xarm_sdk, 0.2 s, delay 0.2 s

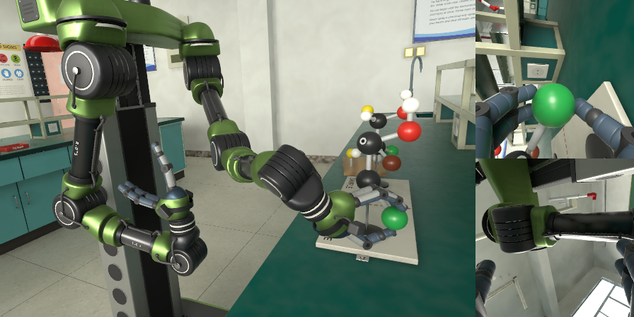R 154 -219 1023, -68 -4 73, -73 -3 -68, 126, tips 0 -75 146, 12 74 147, -12 74 147. L 689 -145 931, 84 51 -20, -17 -11 -98, 37, tips 0 27 145, 12 -27 146, -12 -27 146. Base. Camera 660 -743 1197, -42 88 -23, 91 42 -7
right.set_servo_cartesian([153.9, -218.7, 1022.5, -43.2, -0.1, 92.8])
right.set_gripper_position(850)
right.move_thumb(0.0, -74.9, 145.6)
right.move_index(11.5, 73.7, 146.7)
right.move_middle(-11.5, 73.7, 146.7)
left.set_servo_cartesian([689.1, -144.7, 931.4, -101.4, -0.1, -58.6])
left.set_gripper_position(251)
left.move_thumb(0.0, 27.3, 144.5)
left.move_index(11.5, -26.9, 146.2)
left.move_middle(-11.5, -27.1, 146.2)
base.move(0.0, 0.0, 0.0)

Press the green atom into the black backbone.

right.set_servo_cartesian([154.0, -218.9, 1022.5, -43.2, -0.1, 92.8])
left.set_servo_cartesian([683.5, -130.7, 938.7, -101.0, 0.0, -58.1])
left.set_gripper_position(153)
left.move_thumb(0.0, 4.9, 137.2)
left.move_index(11.5, -5.3, 139.2)
left.move_middle(-11.5, -5.5, 139.2)
base.move(-0.1, 0.1, 0.0)
